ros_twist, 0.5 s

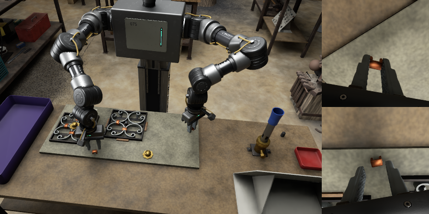R 639 -140 924, 0 0 -100, 27 -96 0, 35. L 468 286 942, 0 0 -100, 76 -65 0, 20. Base. Camera 1251 243 1798, -72 -10 -68, -16 99 2

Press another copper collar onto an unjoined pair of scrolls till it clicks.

right_twist: {linear: {x: 0.000, y: 0.000, z: -0.003}, angular: {x: 0.00, y: 0.01, z: 0.00}}
right_gripper: {position: 0.035}
left_twist: {linear: {x: -0.023, y: -0.274, z: 0.007}, angular: {x: -0.01, y: 0.01, z: 0.75}}
left_gripper: {position: 0.009}
cmd_vel: {linear: {x: 0.000, y: 0.000}, angular: {z: 0.000}}
